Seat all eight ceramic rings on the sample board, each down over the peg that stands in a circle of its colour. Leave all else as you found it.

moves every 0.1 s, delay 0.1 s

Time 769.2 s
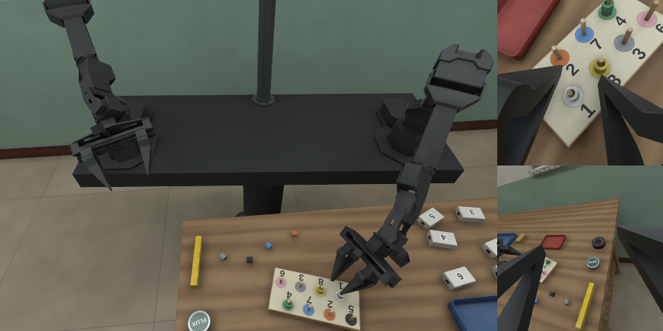C547 R450606335543531415411501455066 L549668315445571457474534590034

L454473518462556479500
L455478517461555481500
L456484516460555482500
L457490516460554483500
L457491516460554484500
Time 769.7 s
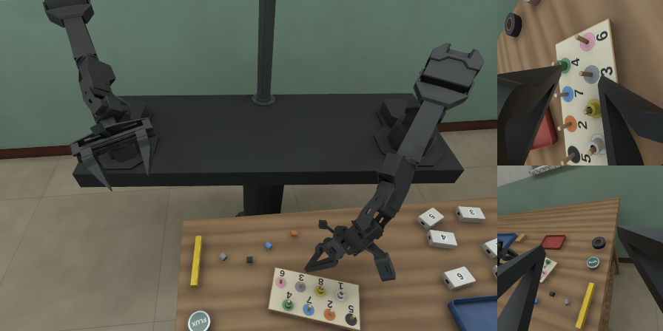C547 R450606335543531415411501455066 L534664323437571468552569550034

L457491516459554486500
L457491516458554488500
L457492516458555489500
L457494515457554491500
L457496515457554492500
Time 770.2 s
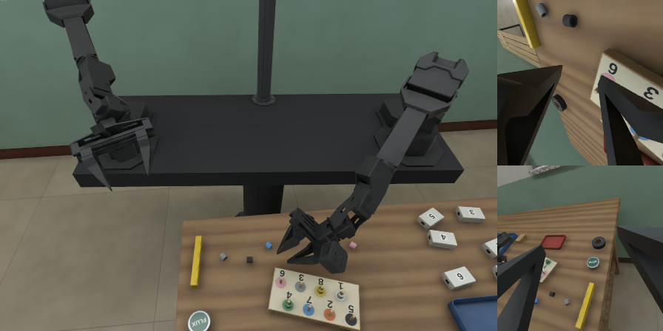C547 R450606335543531415411501455066 L520666330431570480571557459034

L459498513458552494500
L461500511461549496500
L467501508465543498500
L475503504471535499500
L482501501478526501500
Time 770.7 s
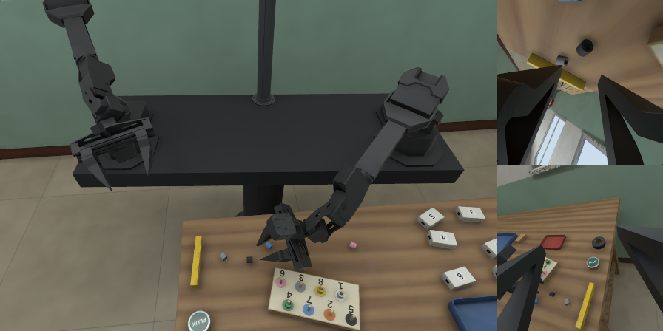C547 R450606335543531415411501455066 L507671336429570492523513403034

L487498498486516501500
L491494496491509502500
hold
hold
hold
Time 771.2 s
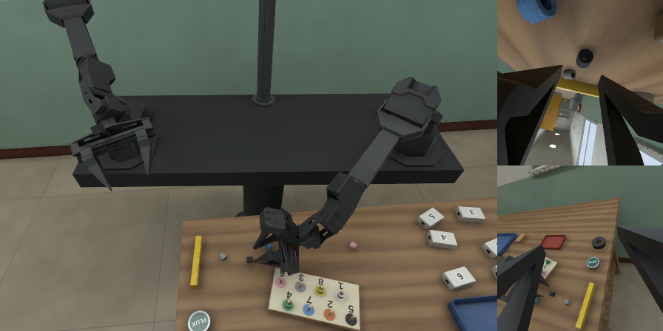C547 R450606335543531415411501455066 L505675337428570496504498400034

L493486496
L490489496498500503500
L487494497
L485498497
L485500498
L486498498
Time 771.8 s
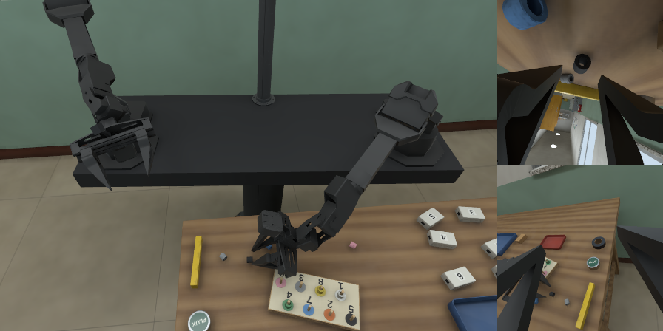C547 R450606335543531415411501455066 L503678336428570496503498400034

L488494497
hold
hold
L492486497
L492486498498500503466
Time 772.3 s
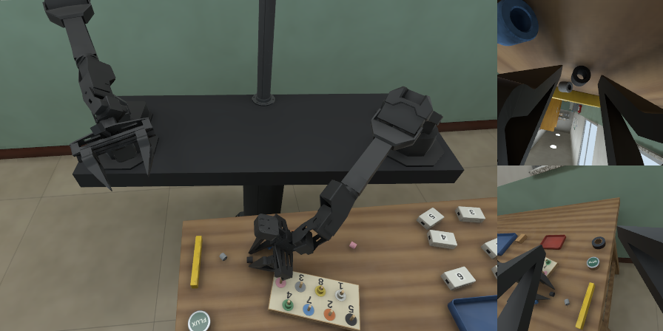C547 R450606335543531415411501455066 L502681336428570496503498400034

hold
hold
L493486498
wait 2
L494471498492501502500
L498456496485503502500
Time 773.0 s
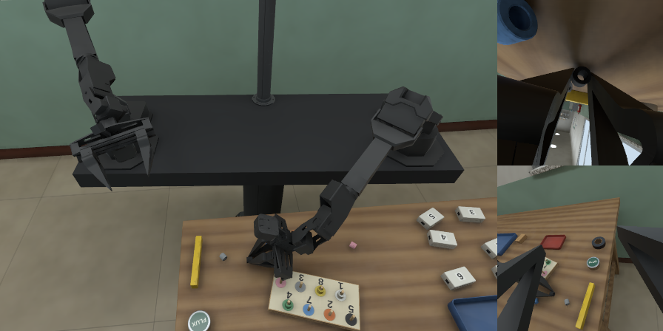C547 R450606335543531415411501455066 L501680336428569496504498400014

L509442488474505500500
L522431478464507497500
L536434467454508491500
L546442462448510485500
L548453461450510481500
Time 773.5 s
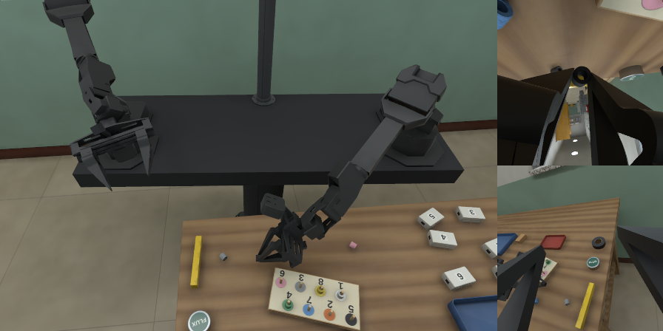C547 R450606335543531415411501455066 L509669331433570476492461408014

L544459465455510478500
L538464469460510477500
L535468472465511474500
L535471472468512471500
L537474471470513467500
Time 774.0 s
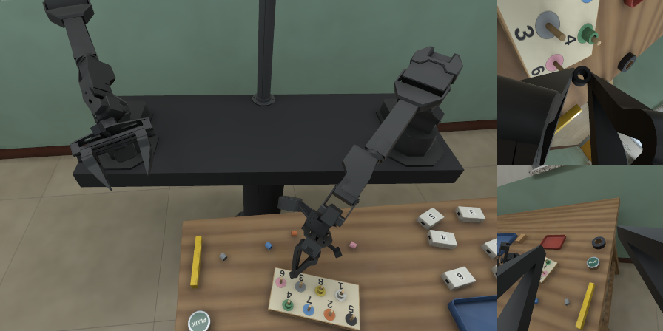C547 R450606335543531415411501455066 L525663320451569448461429442014

L544477466471514459500
L550479460473514452500
L553481457478513448500
L550483457483512449500
L543492464490510455500
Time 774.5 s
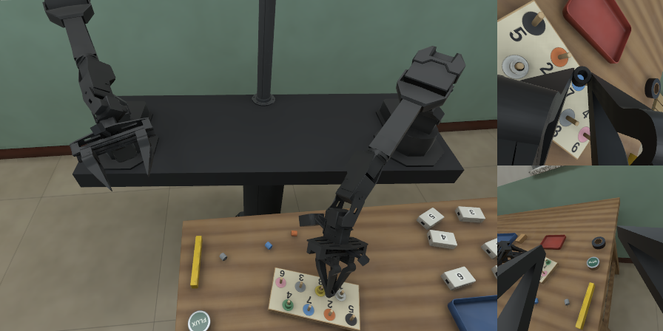C547 R450606335543531415411501455066 L543662308482571432414455476014

L534495471495508464500
L519496481497505476500
L507496488498503486500
L499494493498502494500
hold
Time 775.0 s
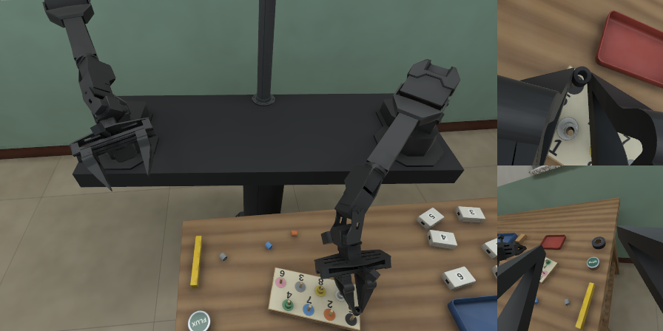C547 R450606335543531415411501455066 L555665301506571430401495486014

hold
hold
L494492496
L495498496
L495501496498501502500
L495503497
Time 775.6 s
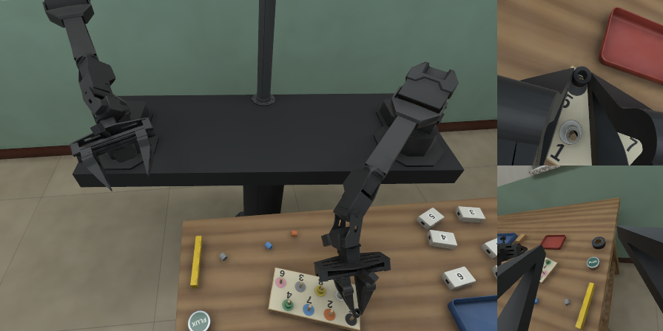C547 R450606335543531415411501455066 L555667300507571430401496486014

L496504497
L497506497
L497507497499500501500
L497507498
L497503497
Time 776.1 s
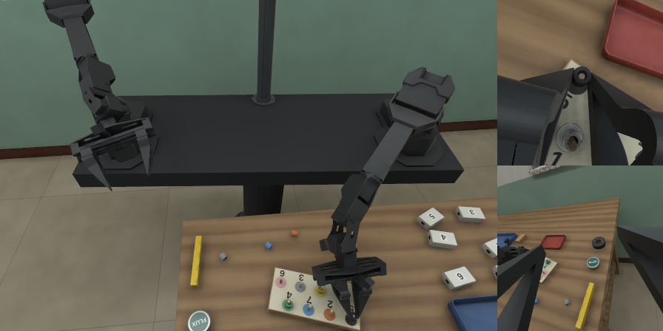C547 R450606335543531415411501455066 L554672300506571430401496487014

L496499497
hold
hold
hold
L496492497498500502512
hold
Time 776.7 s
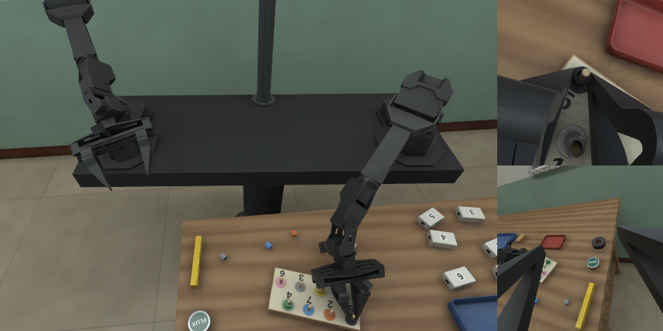C547 R450606335543531415411501455066 L554675300507571430401496487014

hold
hold
L497488497
L497474497498501507500
L496458500498501514500
L488446509501502525500
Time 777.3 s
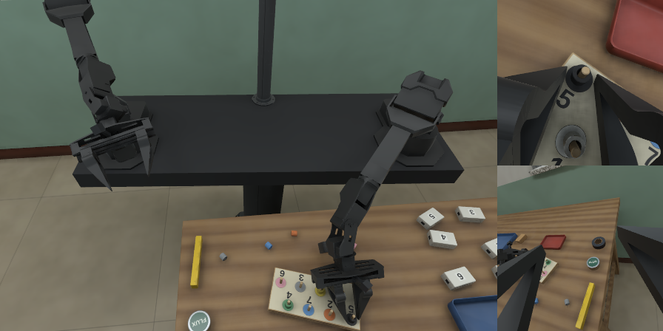C547 R450606335543531415411501455066 L554675300505572430401494487026

L478439519504502535508
L472450526510501539500
L469464529515500539500
L470474528518499538500
L470480528523496536500
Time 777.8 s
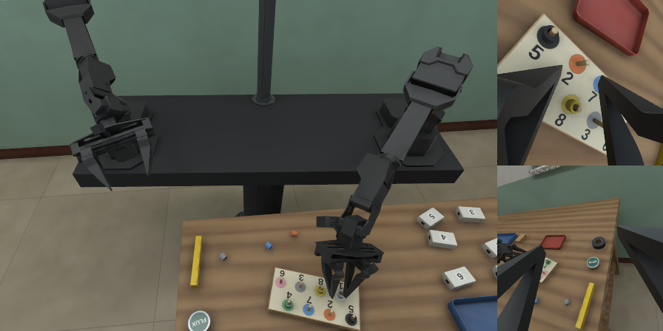C547 R450606335543531415411501455066 L545665310473577442410458486034

L469483529529494534500
L466486532536494532500
L457489538545494528500
L449495543554495524500
L447503548558497515500
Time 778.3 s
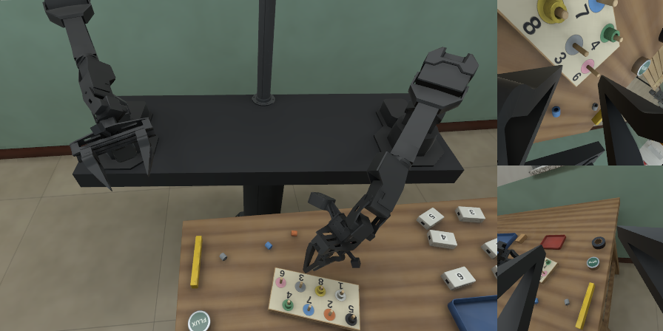C547 R450606335543531415411501455066 L533665325445580478433441455034

L450505549557500507500
L459507541548502499500
L466508533538503495500
L477506522525503495500
L485503512515503496500
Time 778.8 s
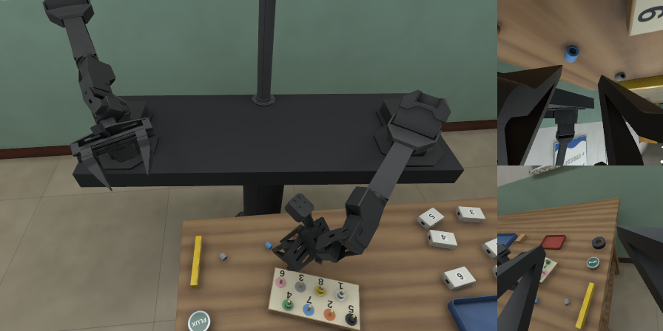C547 R450606335543531415411501455066 L518673342443575534437486424034

L490497504
hold
hold
hold
L492493501
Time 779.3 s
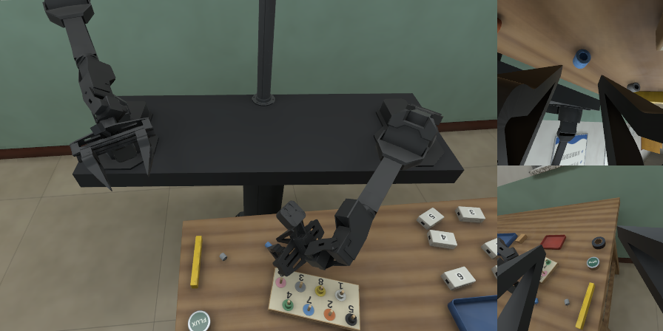C547 R450606335543531415411501455066 L516676344447573542435496424034

L490498503499501503500
L488501504
L487502504
L488499502498501504500
L489495500497501504466
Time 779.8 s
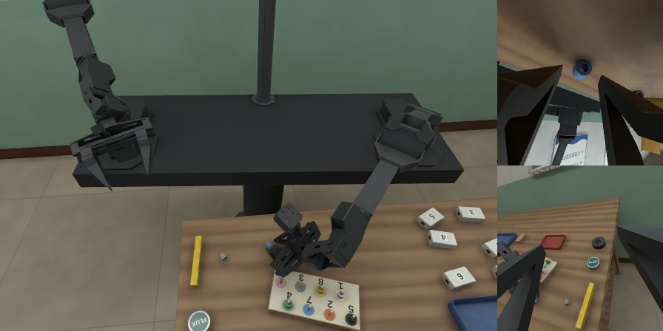C547 R450606335543531415411501455066 L515680346447573543434497425034

L491492499
hold
hold
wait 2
L495476499493502505500
L496462496485503508500
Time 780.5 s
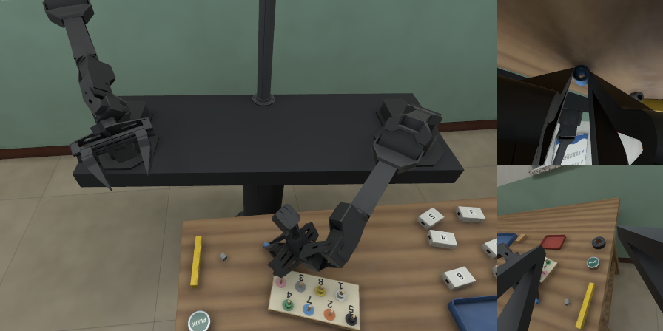C547 R450606335543531415411501455066 L514681345446573543434495425014

L502448488474505511500
L507435476462507514500
L513435465449512513500
L518442455439515510500
L523451448434519502500
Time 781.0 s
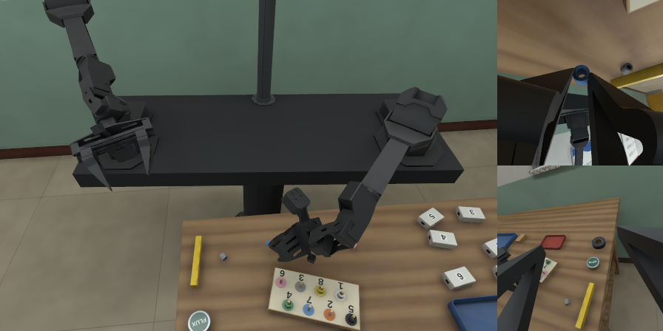C547 R450606335543531415411501455066 L516671341441577523430464439014

L525457445432520495500
L525463445433522487500
L523467446435522481500
L518473451441522475500
L513478457448520472500
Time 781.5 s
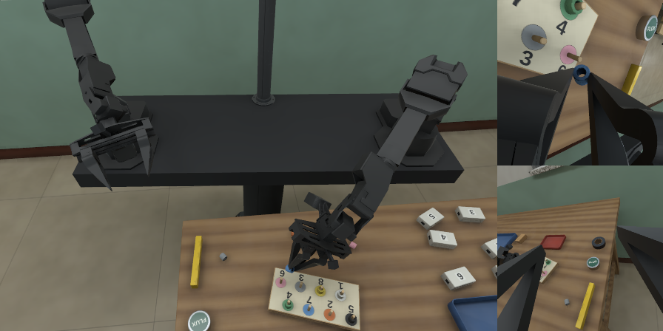C547 R450606335543531415411501455066 L526663321448580470416447506014

L508482465457517472500
L505488473467513474500
L502497483478510480500
L498498490485507486500
hold
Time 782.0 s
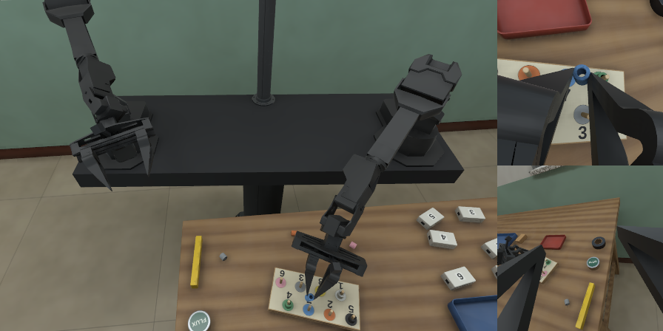C547 R450606335543531415411501455066 L533663308467572439409494542014

hold
hold
hold
L495491497498499503500
L496495497499497505500
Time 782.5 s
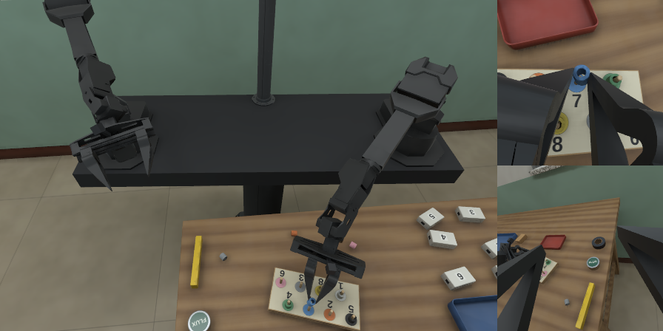C547 R450606335543531415411501455066 L533665307470570436411503545014

L496499497
L496501498500499503500
L497505498
L497507498
L496510498
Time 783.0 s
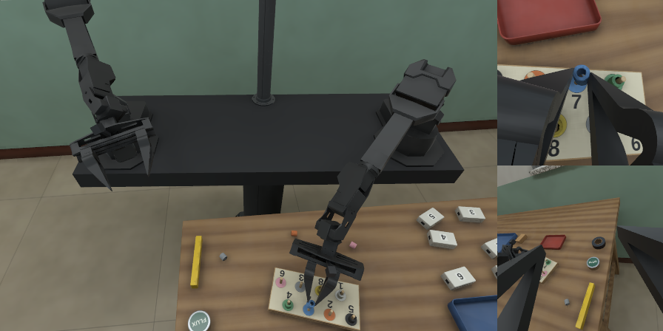C547 R450606335543531415411501455066 L533667307470570435409500543014

L496513499
L498515500
L497509500
hold
hold
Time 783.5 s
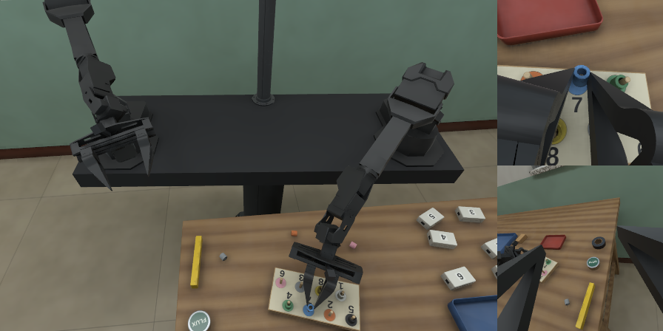C547 R450606335543531415411501455066 L532669306469569435410500543013

hold
hold
L497490501500500501500
L496477500499500502500
L499485501500500501500
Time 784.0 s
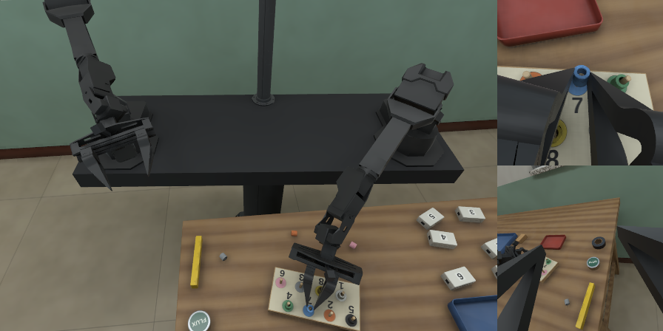C547 R450606335543531415411501455066 L532669306469569435410500543013

L501495502501499500500
L501500501
L500502500
L499502498500500501500
L497501497499500501500
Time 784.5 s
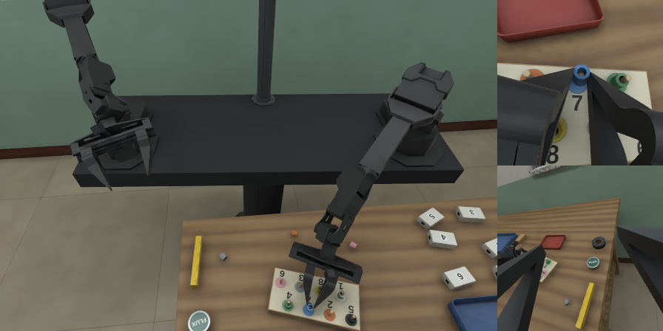C547 R450606335543531415411501455066 L532670306469570435409500542013

L496503496
L496503496
L496502497
L497497497499500502500
hold
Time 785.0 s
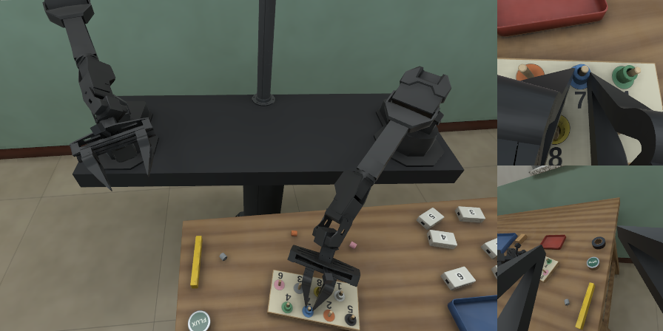C547 R450606335543531415411501455066 L532673306470571436410500543013

hold
L497490496498500502513
hold
hold
hold
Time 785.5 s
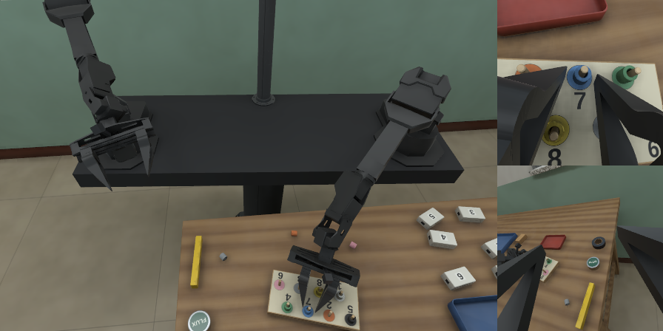C547 R450606335543531415411501455066 L532673306470570436410500543026

L497487496499500503500
L498473495500497507500
L500458495502494511500
L503448503508489519500
L504441513514483527508
L506450528524476535500
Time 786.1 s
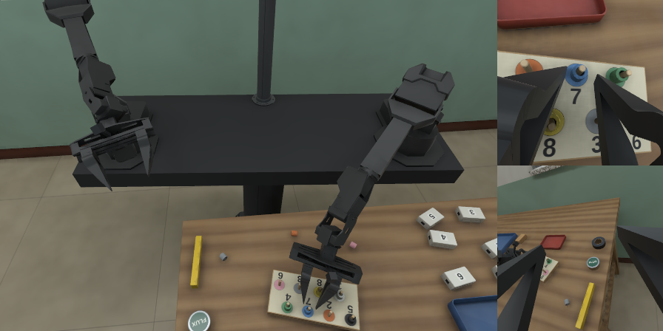C547 R450606335543531415411501455066 L532669308467572439408488536028

L508463539532470539500
L507474546538466540500
L506480550542463540500
L505485551544462537500
L505489552546462535500
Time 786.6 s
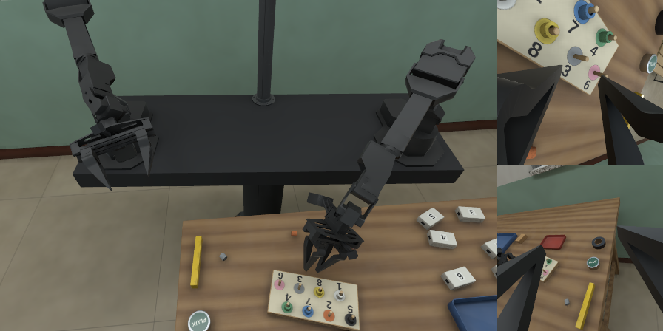C547 R450606335543531415411501455066 L535664325453578460422442479034

L504494552548462531500
L503499552550463528500
L502506549551465523500
L500511544549469519500
L497510531541475515500
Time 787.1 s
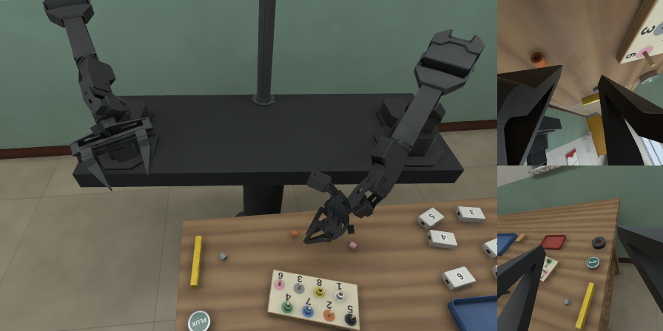C547 R450606335543531415411501455066 L537669347439578487469462413034

L494509519533480511500
L494510509523486507500
L495507504515491505500
hold
L497497497
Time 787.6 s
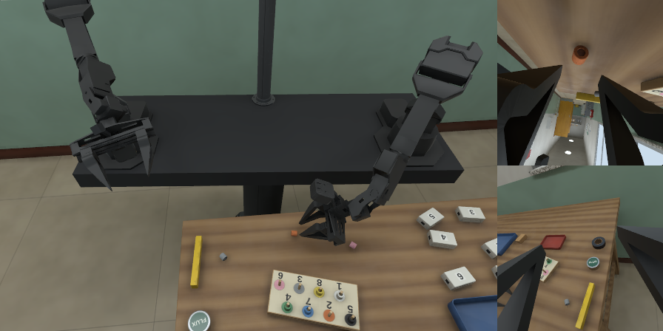C547 R450606335543531415411501455066 L536675355432573502493496400034

L498494495501498502500
hold
hold
L493497497499501502500
L489502499499503501500
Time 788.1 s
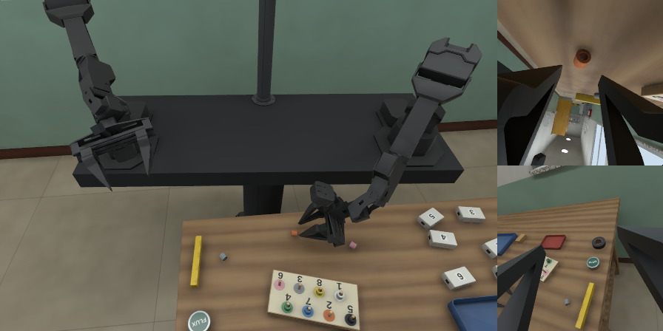C547 R450606335543531415411501455066 L535676355431573503494499400034

L486505500
L485506500
L486504500498503502500
L489501497
hold
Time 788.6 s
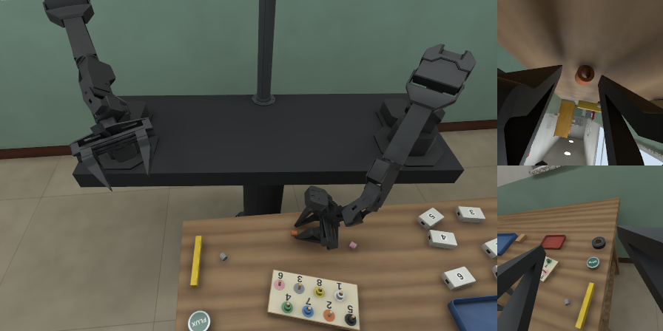C547 R450606335543531415411501455066 L533681356432573506491500400034

hold
L493492496498500502466
hold
hold
hold
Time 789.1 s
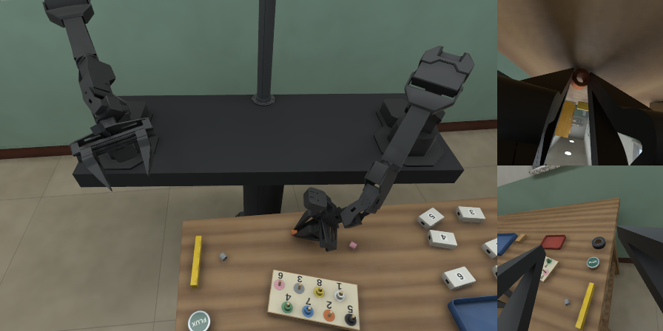C547 R450606335543531415411501455066 L533682356432573506491499400013

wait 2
L495479497492502501500
L496465494485503501500
L497447482471506498500
L498434467460509496500
L501437453450513489500
L504446443445516482500
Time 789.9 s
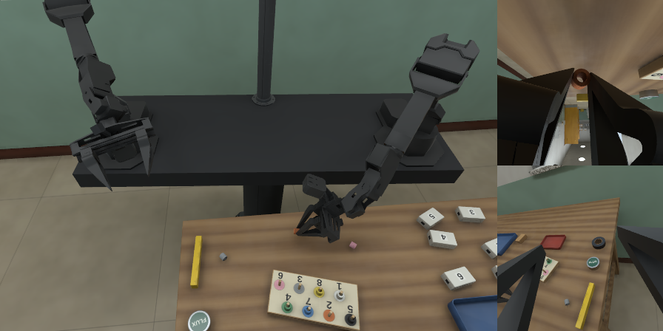C547 R450606335543531415411501455066 L533672350436576490484474405014

L503455440447518478500
L500460444453519476500
L499465448458519474500
L500473448461520468500
L503482443461521459500
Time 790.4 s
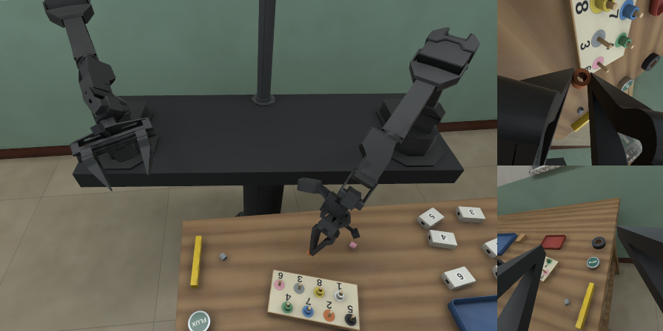C547 R450606335543531415411501455066 L537662331455578456449437441013

L506486439464521452500
L508486438467520448500
L508487442474516450500
L506489451481512456500
L503492464488508466500
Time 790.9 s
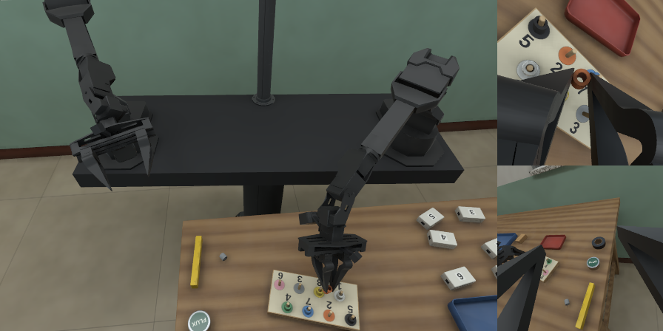C547 R450606335543531415411501455066 L541662309491573432406472483013

L499494477492505478500
L496494488495503488500
hold
L493488496
hold
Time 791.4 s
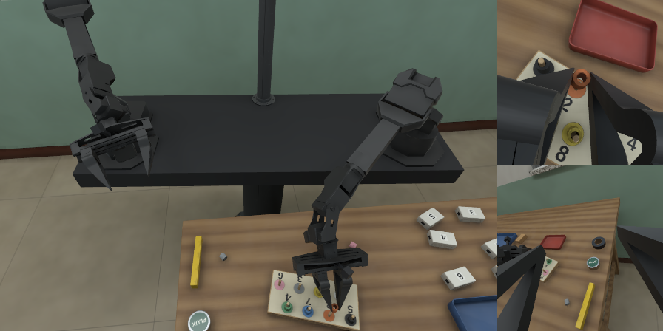C547 R450606335543531415411501455066 L543665302506569428401498489013

hold
L495491497
L495496497
L495501497498500502500
L496504497
L496505498
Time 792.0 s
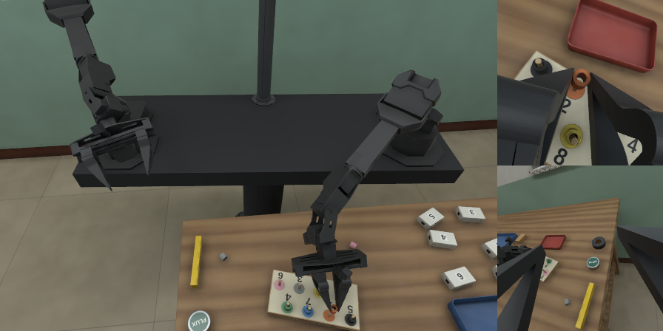C547 R450606335543531415411501455066 L543666302506568427401497489013

L496505497
L496506497
L496505497
L496502497499501501500
L496498497
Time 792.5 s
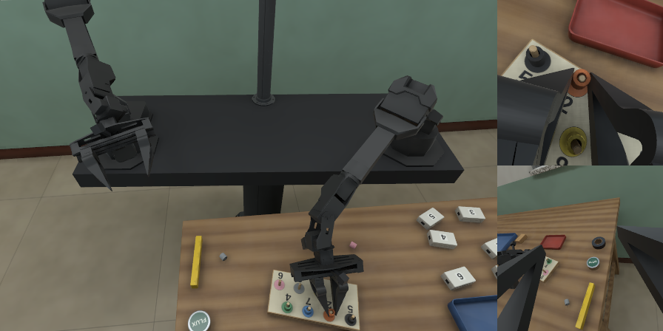C547 R450606335543531415411501455066 L543672302507568427401497489013

hold
hold
hold
L496491496498500502512
hold
hold
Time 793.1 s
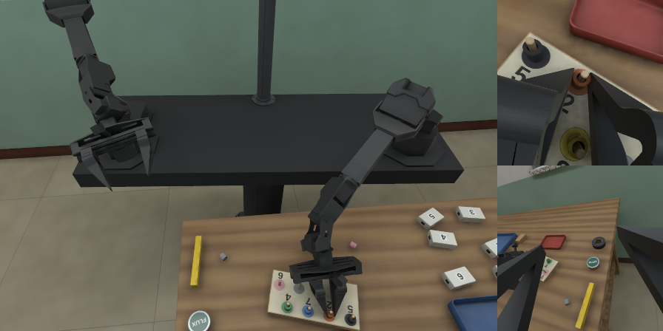C547 R450606335543531415411501455066 L543674302507569428401498489022

L496488496
L497480496497500505500
L498466495497500509500
L501452498498500516500
L505440502501500525500
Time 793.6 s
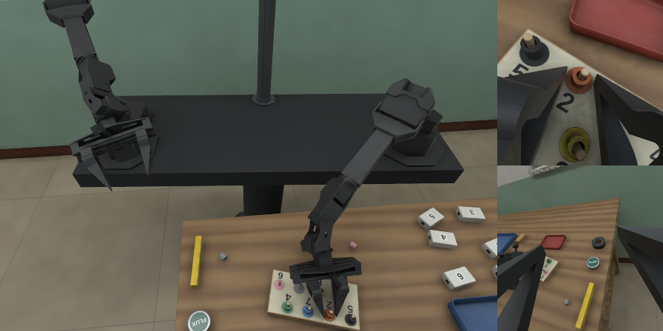C547 R450606335543531415411501455066 L542675302505569428401496489025

L512438508505500533508
L520446517510500539500
L526457523514499539500
L528467524517497536500
L527474524519494532500
